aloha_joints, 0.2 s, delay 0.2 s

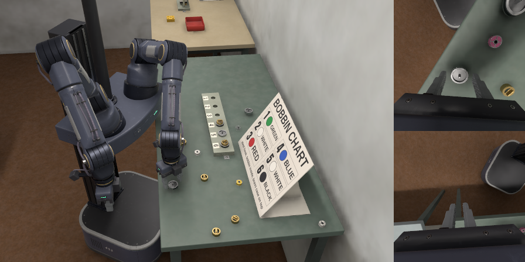R joints 42 15 -3 109 -20 43 -62, 308 -482 163, 0 0 -100, -50 86 0, 15. L joints -43 79 6 71 -28 48 37, 392 -206 35, 0 0 -100, 50 87 0, 56. Torso joints 580. Base. Camera 889 -1094 1155, -31 70 -65, 91 41 0
[-0.755, 1.383, 0.110, 1.244, -0.481, 0.836, 0.654, 0.51, 0.727, 0.269, -0.059, 1.909, -0.345, 0.744, -1.081, 0.14, 0.580, 0.000, 0.000, 0.000]

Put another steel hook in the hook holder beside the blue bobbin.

[-0.756, 1.401, 0.101, 1.244, -0.487, 0.812, 0.659, 0.51, 0.727, 0.268, -0.059, 1.909, -0.345, 0.744, -1.081, 0.14, 0.580, 0.000, 0.000, 0.000]
